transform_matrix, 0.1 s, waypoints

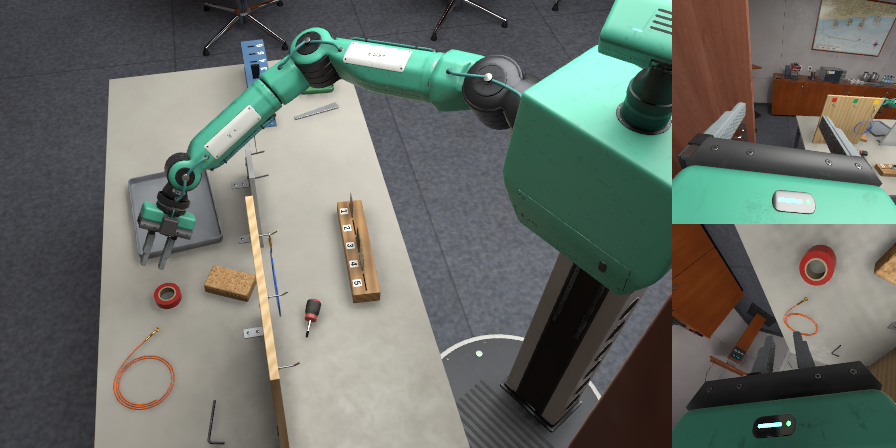R 656 -629 166, 64 21 -74, -72 49 -49, 28. L 415 382 563, 83 -55 -7, -56 -83 -9, 110. Base. Camera 916 298 1348, -41 -49 -77, -76 64 0
right matrix: -0.260 -0.724 0.639 0.656 -0.849 0.487 0.206 -0.629 -0.461 -0.488 -0.741 0.166; gripper: 0.028
left matrix: 0.012 -0.556 0.831 0.415 -0.111 -0.827 -0.551 0.382 0.994 -0.086 -0.072 0.563; gripper: 0.110
base: 0.000 0.000 0.000

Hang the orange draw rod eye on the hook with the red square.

right matrix: -0.430 -0.651 0.626 0.677 -0.728 0.659 0.186 -0.627 -0.534 -0.376 -0.758 0.145
left matrix: 0.011 -0.556 0.831 0.415 -0.110 -0.827 -0.551 0.382 0.994 -0.086 -0.070 0.563
base: 0.000 0.000 0.001
